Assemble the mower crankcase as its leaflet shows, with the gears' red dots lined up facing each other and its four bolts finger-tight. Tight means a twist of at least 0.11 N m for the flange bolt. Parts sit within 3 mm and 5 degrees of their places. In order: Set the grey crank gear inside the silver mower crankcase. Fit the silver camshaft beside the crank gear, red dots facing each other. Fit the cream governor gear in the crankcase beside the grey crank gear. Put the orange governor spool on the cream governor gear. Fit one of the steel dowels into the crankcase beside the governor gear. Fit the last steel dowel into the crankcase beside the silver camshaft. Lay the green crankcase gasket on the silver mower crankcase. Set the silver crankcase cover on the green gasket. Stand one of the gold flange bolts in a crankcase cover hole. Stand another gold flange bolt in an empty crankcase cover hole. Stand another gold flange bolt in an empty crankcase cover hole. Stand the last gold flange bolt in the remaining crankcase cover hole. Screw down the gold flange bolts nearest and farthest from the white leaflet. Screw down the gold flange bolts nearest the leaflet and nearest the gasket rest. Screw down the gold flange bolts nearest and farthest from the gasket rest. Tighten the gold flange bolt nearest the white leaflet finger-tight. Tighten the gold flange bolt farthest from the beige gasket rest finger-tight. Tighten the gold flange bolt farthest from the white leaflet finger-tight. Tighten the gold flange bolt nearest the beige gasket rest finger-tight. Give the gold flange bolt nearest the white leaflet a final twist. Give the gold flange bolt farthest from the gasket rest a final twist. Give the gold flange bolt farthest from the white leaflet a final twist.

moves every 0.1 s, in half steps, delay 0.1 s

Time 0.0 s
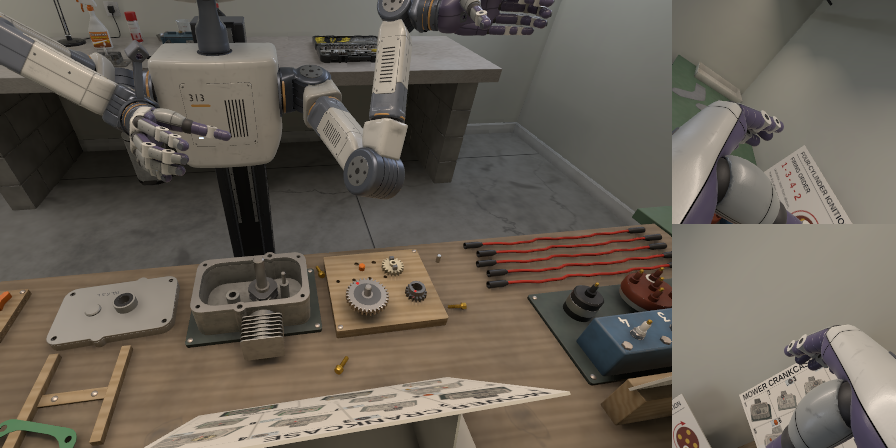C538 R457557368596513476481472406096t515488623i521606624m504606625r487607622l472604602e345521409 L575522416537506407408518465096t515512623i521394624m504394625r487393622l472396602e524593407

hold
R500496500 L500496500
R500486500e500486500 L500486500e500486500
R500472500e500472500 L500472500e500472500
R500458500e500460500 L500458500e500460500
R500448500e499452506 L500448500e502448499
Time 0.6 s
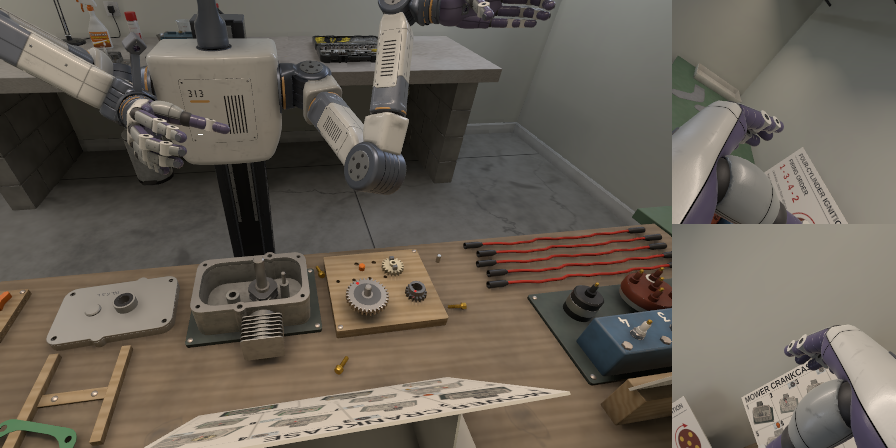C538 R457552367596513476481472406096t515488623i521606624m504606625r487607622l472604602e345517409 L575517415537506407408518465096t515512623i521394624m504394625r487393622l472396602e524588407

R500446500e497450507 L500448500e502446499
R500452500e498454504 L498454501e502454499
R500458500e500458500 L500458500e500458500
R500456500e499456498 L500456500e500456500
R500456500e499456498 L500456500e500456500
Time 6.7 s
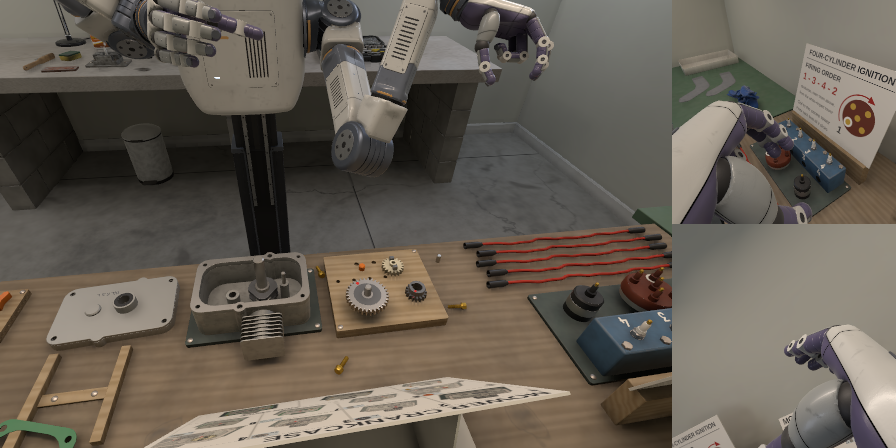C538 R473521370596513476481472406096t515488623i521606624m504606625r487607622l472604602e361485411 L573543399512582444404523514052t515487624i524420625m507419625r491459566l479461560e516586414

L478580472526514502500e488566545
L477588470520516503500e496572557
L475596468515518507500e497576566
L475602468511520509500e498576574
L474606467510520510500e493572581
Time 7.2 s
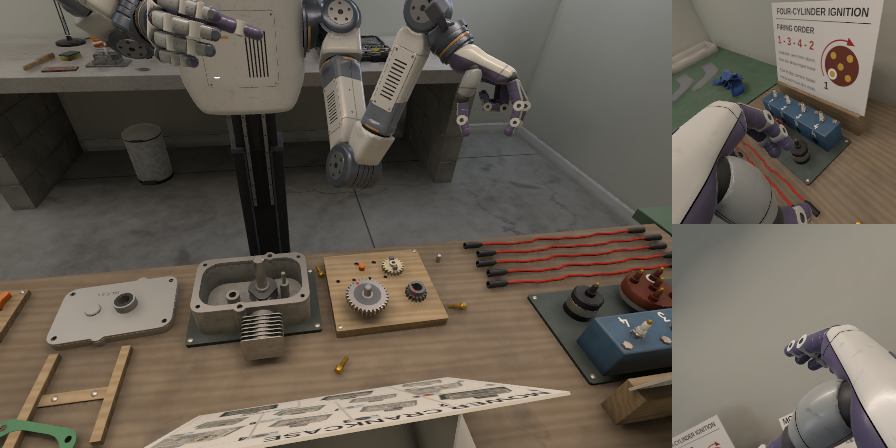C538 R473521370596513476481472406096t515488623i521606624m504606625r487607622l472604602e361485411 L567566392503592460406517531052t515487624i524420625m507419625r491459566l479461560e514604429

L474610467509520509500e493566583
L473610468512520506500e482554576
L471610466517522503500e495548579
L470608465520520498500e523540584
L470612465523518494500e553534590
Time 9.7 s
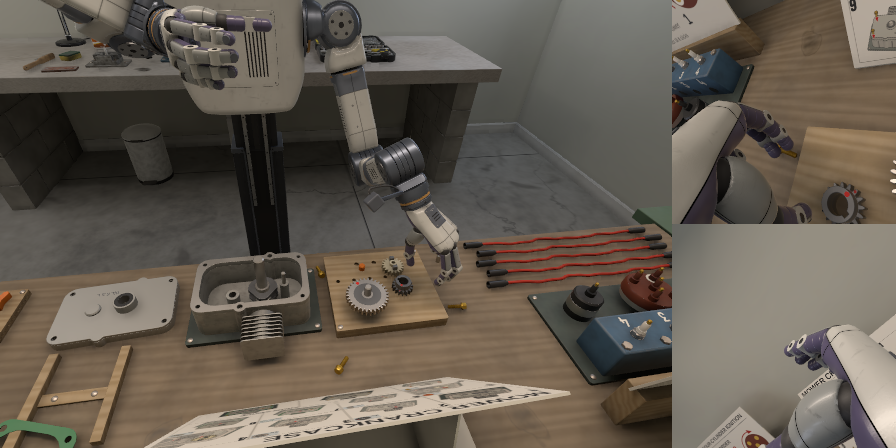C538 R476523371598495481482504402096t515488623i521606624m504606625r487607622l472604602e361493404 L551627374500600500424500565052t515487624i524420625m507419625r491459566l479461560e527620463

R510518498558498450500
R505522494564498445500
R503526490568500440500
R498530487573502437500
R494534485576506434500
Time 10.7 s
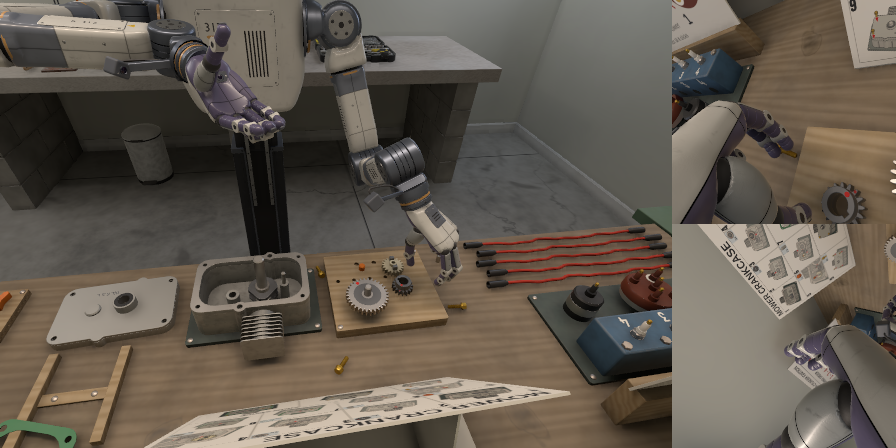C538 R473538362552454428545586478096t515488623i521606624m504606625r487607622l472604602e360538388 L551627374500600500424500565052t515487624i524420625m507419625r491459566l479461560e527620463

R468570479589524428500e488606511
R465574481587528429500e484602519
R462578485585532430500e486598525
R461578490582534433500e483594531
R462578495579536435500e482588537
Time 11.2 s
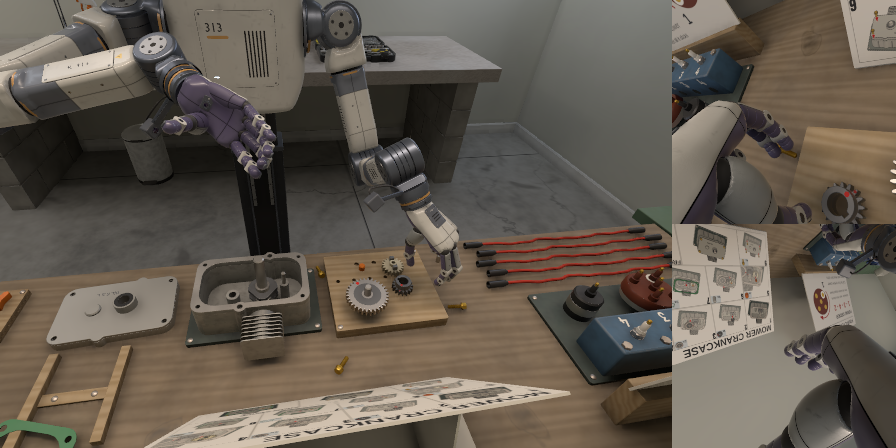C538 R463559356515503401589543515096t515488623i521606624m504606625r487607622l472604602e356563393 L551627374500600500424500565052t515487624i524420625m507419625r491459566l479461560e527620463

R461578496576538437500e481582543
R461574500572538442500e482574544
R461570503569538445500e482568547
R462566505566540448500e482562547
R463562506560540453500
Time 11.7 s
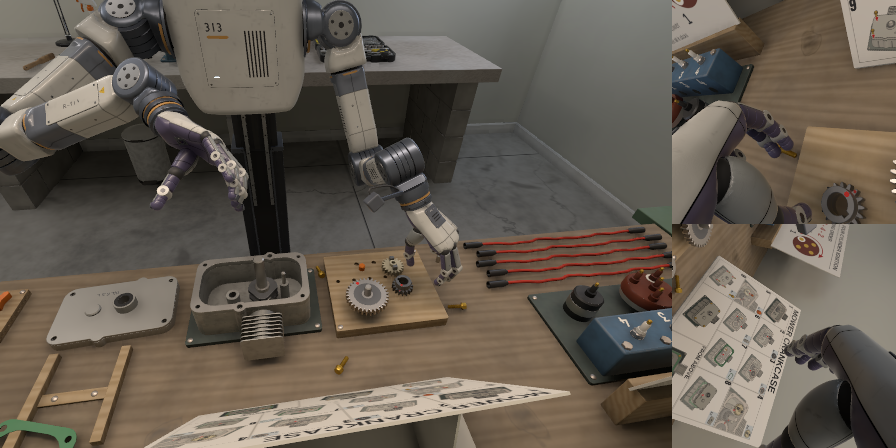C538 R452580357501560420599487492096t515488623i521606624m504606625r487607622l472604602e351582405 L551627374500600500424500565052t515487624i524420625m507419625r491459566l479461560e527620463

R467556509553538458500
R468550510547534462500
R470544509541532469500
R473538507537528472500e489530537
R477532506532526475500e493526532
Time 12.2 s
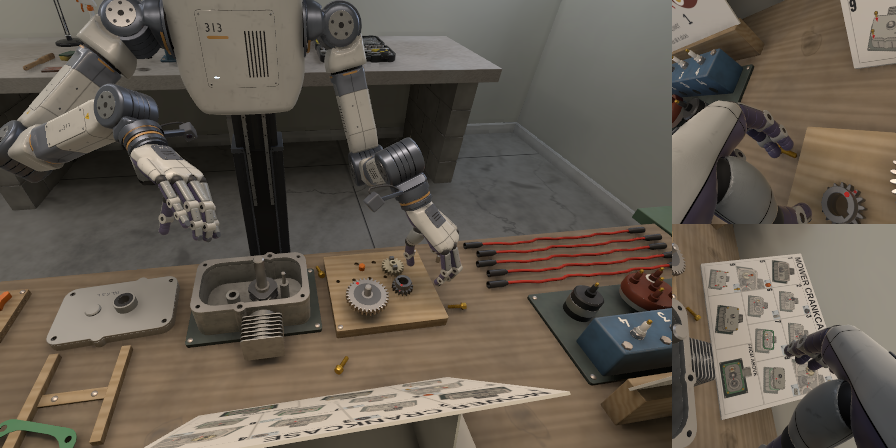C538 R444594360507588453582467452096t515488623i521606624m504606625r487607622l472604602e346591416 L551627374500600500424500565052t515487624i524420625m507419625r491459566l479461560e527620463

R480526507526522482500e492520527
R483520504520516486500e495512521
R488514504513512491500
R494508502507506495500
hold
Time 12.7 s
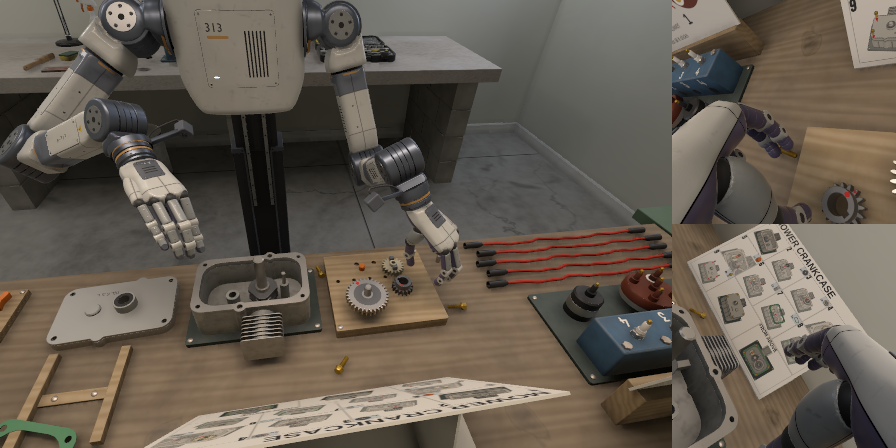C538 R440600362514594468568467434096t515488623i521606624m504606625r487607622l472604602e345594421 L551627374500600500424500565052t515487624i524420625m507419625r491459566l479461560e527620463

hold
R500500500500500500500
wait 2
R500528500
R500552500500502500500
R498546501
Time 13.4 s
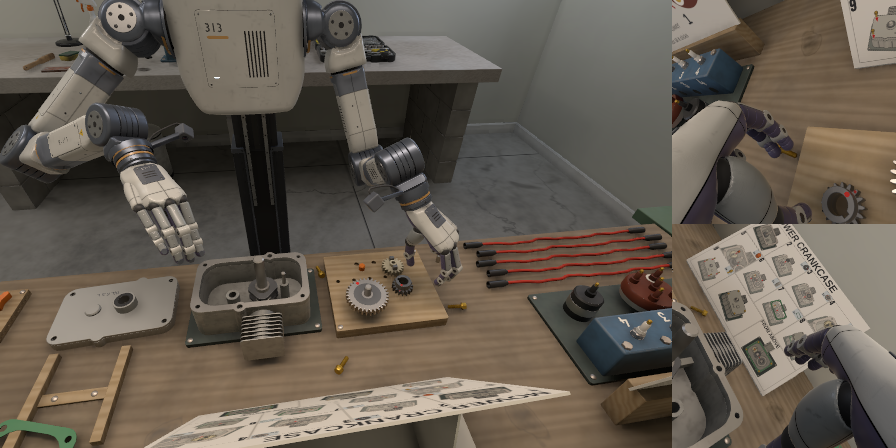C538 R440605362514594468568468434096t515488623i521606624m504606625r487607622l472604602e345596423 L551627374500600500424500565052t515487624i524420625m507419625r491459566l479461560e527620463

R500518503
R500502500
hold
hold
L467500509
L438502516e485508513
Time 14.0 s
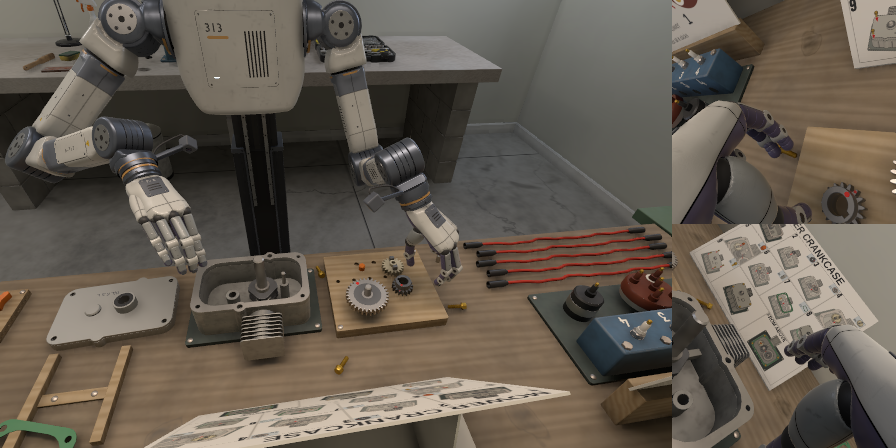C538 R440607362514594468567467434096t515488623i521606624m504606625r487607622l472604602e344597424 L551627375500600500424500565052t515487624i524420625m507419625r491459566l479461560e527620463

L445502516e492506513
R498500501
hold
hold
hold
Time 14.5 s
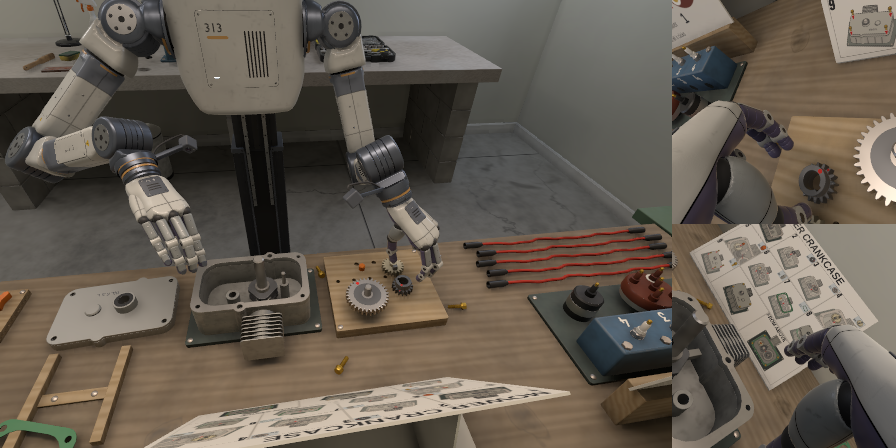C538 R440607362514594468567467434096t515488623i521606624m504606625r487607622l472604602e344597424 L542627377500600500424500565052t515487624i524420625m507419625r491459566l479461560e526621465

L494524495
L491548491
L494554495
L500540497
L500522500
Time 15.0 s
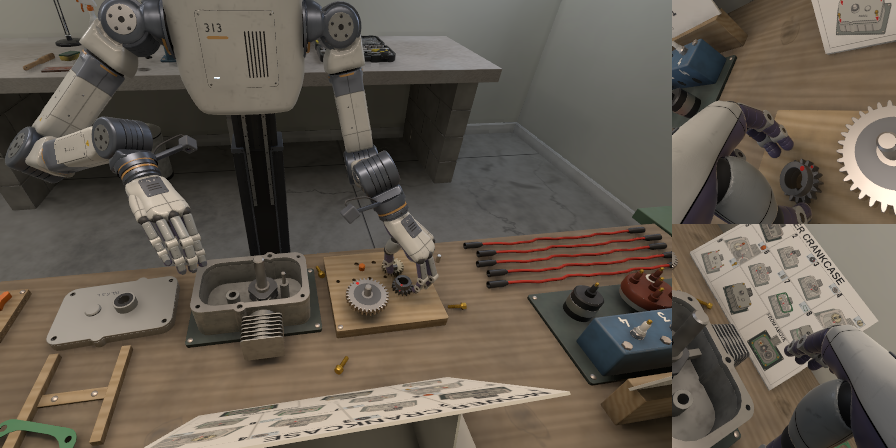C538 R440607362514594468567467434096t515488623i521606624m504606625r487607622l472604602e344597424 L541636376500600500424500565052t515487624i524420625m507419625r491459566l479461560e524622468

hold
hold
hold
Lt500495500i500505500m500505500
hold
Lt500495500i500505500m500505500
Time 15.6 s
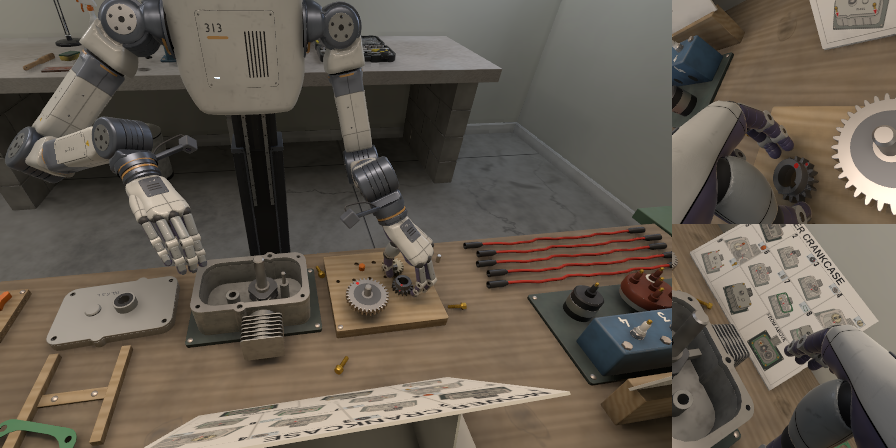C538 R440607362514594468567467434096t515488623i521606624m504606625r487607622l472604602e344597424 L541637376500600500424500565045t515484624i524424625m507423625r491459566l479461560e523622468

Lt500496500i500505500m500505500
Lt500496500i500505500m500505500
Li500505500m500505500
Lt500497500i500505500m500505500
Lt500497500i500505500m500505500
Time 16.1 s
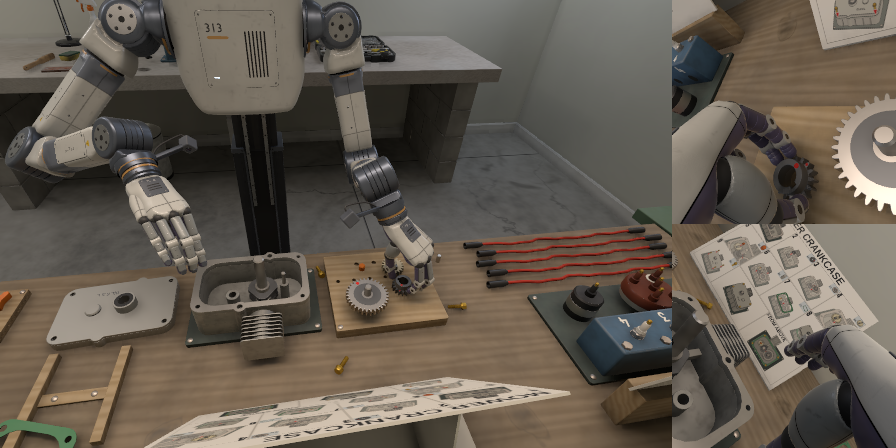C538 R440607362514594468567467434096t515488623i521606624m504606625r487607622l472604602e344597424 L541637376500600500424500565033t515479624i524431625m507430625r491459566l479461560e523622468

Lt500496500i500505500m500499500
Lt500501500i500505500
Li500503500
Lt500494499i499503499m499505499r500500499l500500499
Lt501486497i499504498m499508498r499500497l500500497
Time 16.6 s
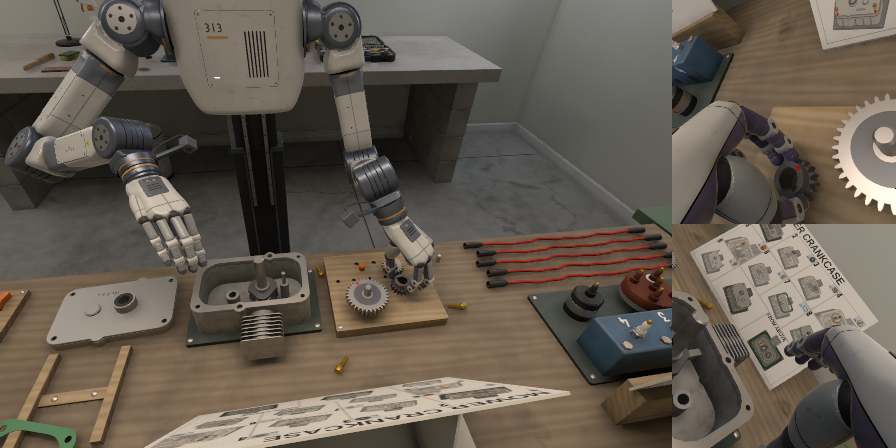C538 R440607362514594468567467434096t515488623i521606624m504606625r487607622l472604602e344597424 L541637376500600500424500565032t515479624i524436626m507429625r491459566l479461560e523622468

Lt502482496i499506497m499510497
Li499507498r500500497l501500497
Li499509498r500500497l501499497
L500494500t501491498i499507498m500503499
L500484500i499507498r500500497l500500498
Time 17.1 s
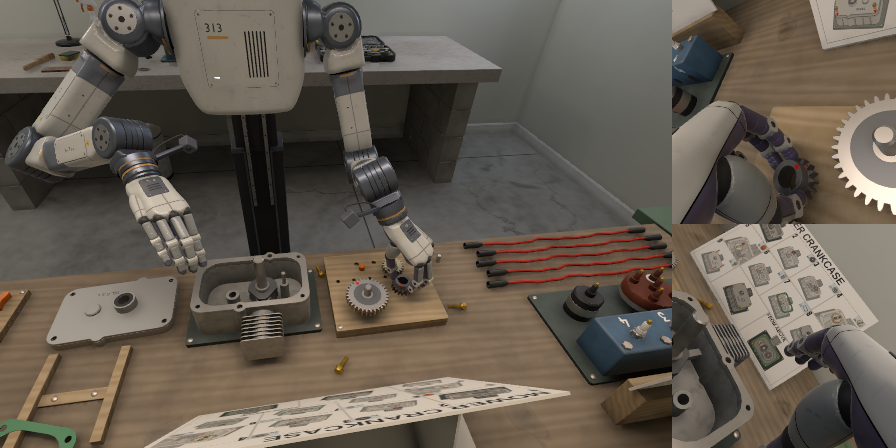C538 R440607362514594468567467434096t515488623i521606624m504606625r487607622l472604602e344597424 L541637376500600500424500565026t515475624i524435625m506434624r490459561l479460555e523622468

L496470498t501490498r500500497l500500498
L489454498500504500500l500500498
L468444496500512500500t502489498r500499497l500499498e510490476
L444442493500522500500t502487497i499507498m500504499e522486475
L425448491500528500500t502486497i499508498m500505499l500499499e522486472
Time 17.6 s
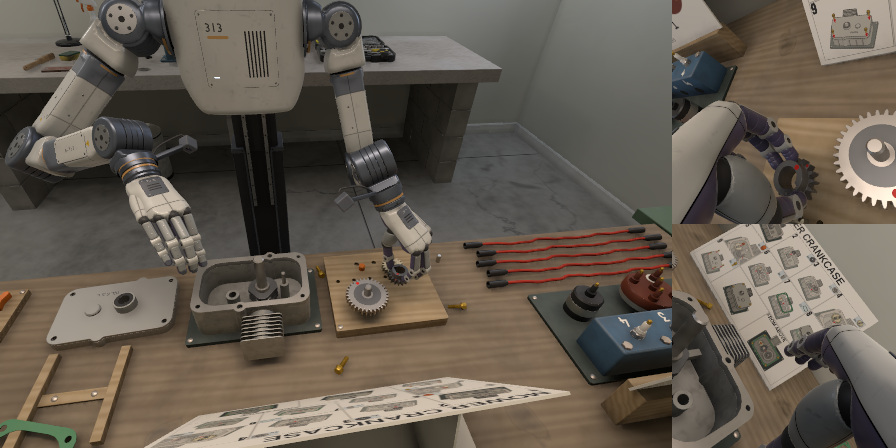C538 R440607362514594468567467434096t515488623i521606624m504606625r487607622l472604602e344597424 L535626375500600500429500571026t515476624i524435625m506434624r490459557l478459552e526621464

L417452490500532500500t502485497r500499499l500499499e507490468
L413454490501534502500i498509498e490492465
L412456489501534502500m500506498r499499499e500486461
L410458490500534500500e510480459
L410462490500534500500e500482458
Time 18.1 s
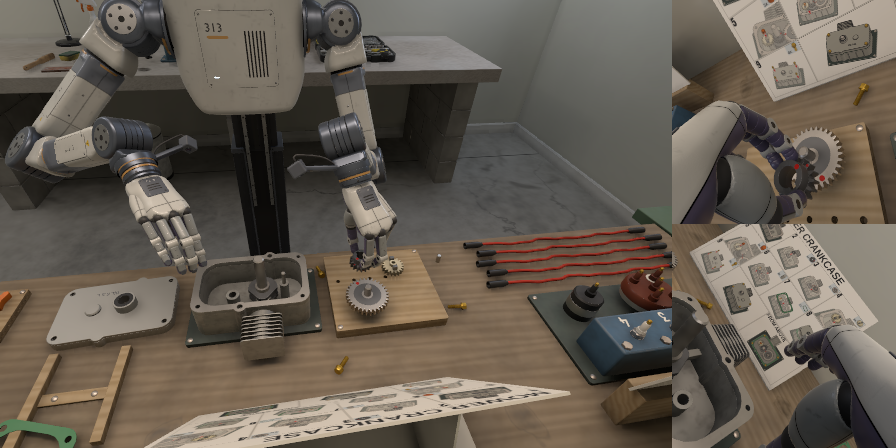C538 R440607362514594468567467434096t515488623i521606624m504606625r487607622l472604602e344597424 L513615372501600500453501588026t515475624i523435626m506434625r490458556l478458551e527617455

L410466490501534502500e498482455
L406470488501536502500e499478454
L406474488500536500500e507472451
L406478488501536502500e506470452
L407482489500536503500e509466450
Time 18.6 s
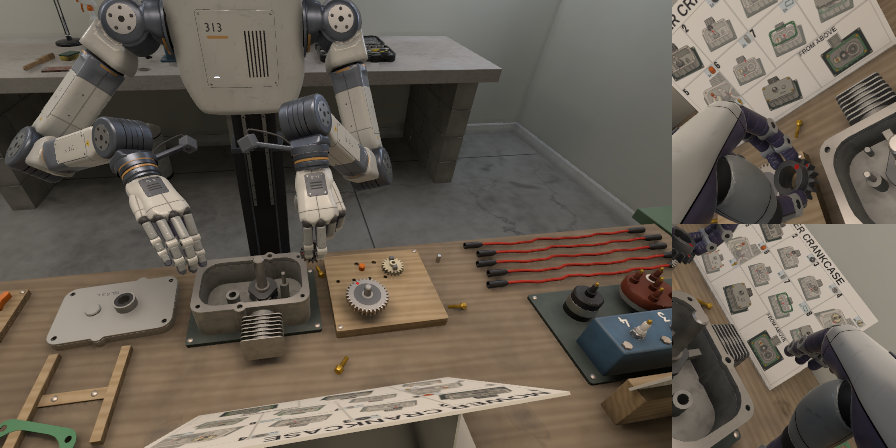C538 R440607362514594468567467434096t515488623i521606624m504606625r487607622l472604602e344597424 L490608370501600500482500598026t515475624i523435626m506434625r490458556l478458551e527611443

L403484487500538503500e508462448
L414496489498534501500e505468458
L431510492500526500500e500478473
L458516495501516502500e504490488
L482508498e504494495
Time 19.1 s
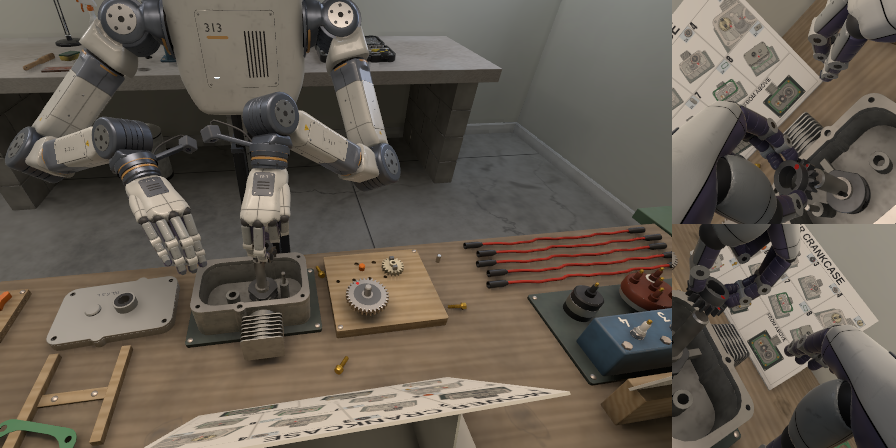C538 R440607362514594468567467434096t515488623i521606624m504606625r487607622l472604602e344597424 L471607367501600500506500600026t515475624i523435626m506434625r490458556l478458551e528605434

L497502500
hold
L500500500
hold
L497498502
L495496503
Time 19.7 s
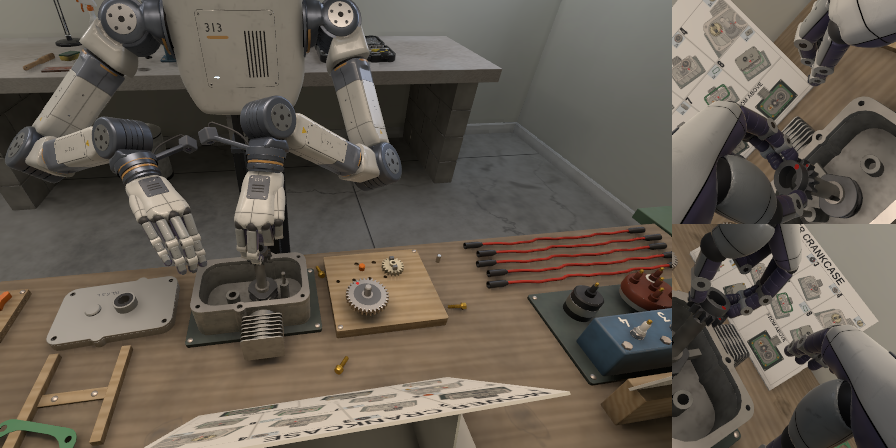C538 R440607362514594468567467434096t515488623i521606624m504606625r487607622l472604602e344597424 L470608367500600500508500600026t515475624i523435626m506434625r490458556l478458551e528604433

L495498503
hold
hold
hold
L501506502498502501500
L500512503498504501500
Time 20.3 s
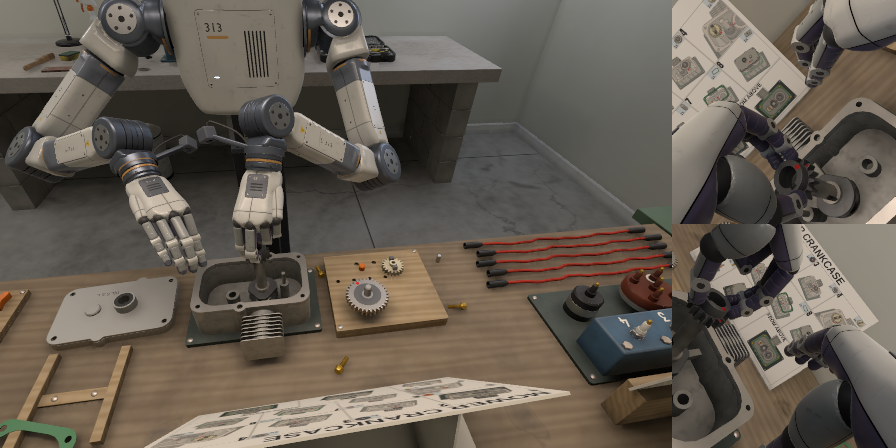C538 R440607362514594468567467434096t515488623i521606624m504606625r487607622l472604602e344597424 L469608368500600500508500600026t515475624i523435626m506434625r490458556l478458551e528604434

L501514502498504501500
L500512500t501485496i499510497r500499500
L500508500
L500504500
hold
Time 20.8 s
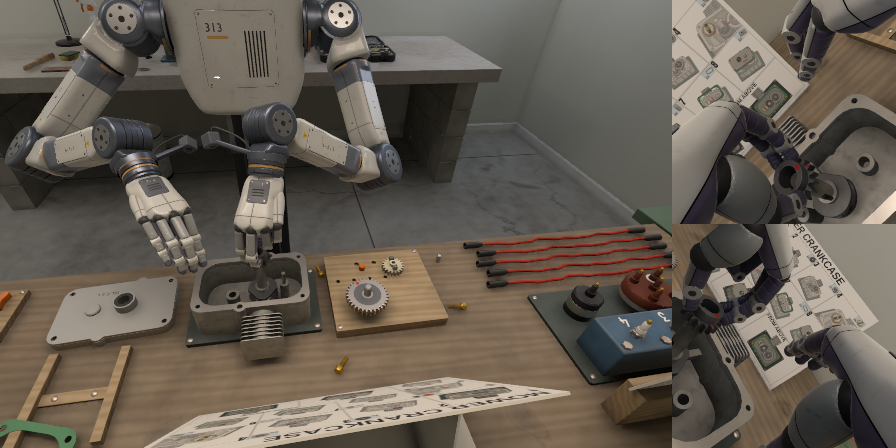C538 R440607362514594468567467434096t515488623i521606624m504606625r487607622l472604602e344597424 L469611368499600499510501599026t514475624i524435626m506434625r490457556l478458551e529606436

hold
hold
L500520500
L500540500
L500554500
L500550500
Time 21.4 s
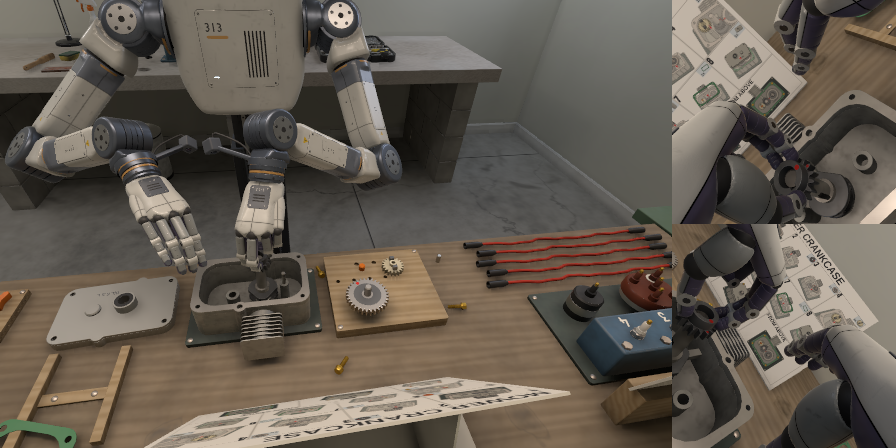C538 R440607362514594468567467434096t515488623i521606624m504606625r487607622l472604602e344597424 L469616368499600499510501599026t514475624i524435626m506434625r490457556l478458551e530608439

L500540500
L500528500
L500514500
hold
hold
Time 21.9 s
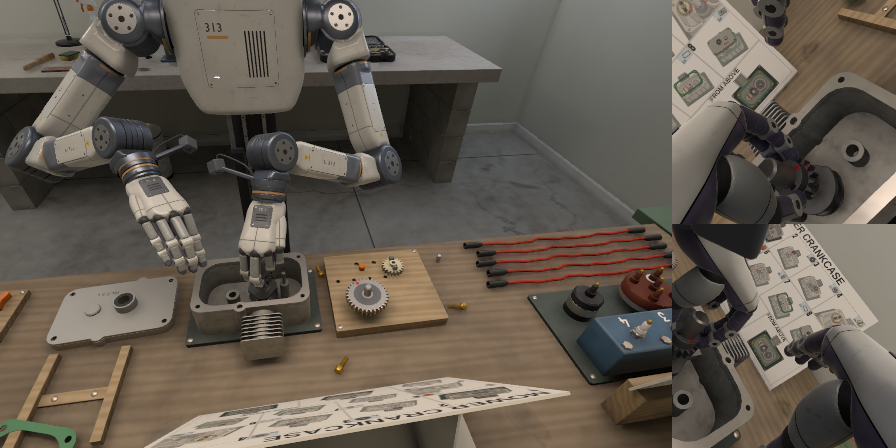C538 R440607362514594468567467434096t515488623i521606624m504606625r487607622l472604602e344597424 L469624368499600499510501599026t514475624i524435625m506434625r490457556l478458551e530610442

hold
L500508500
L500518500
L500522500
L500514500
L500506500
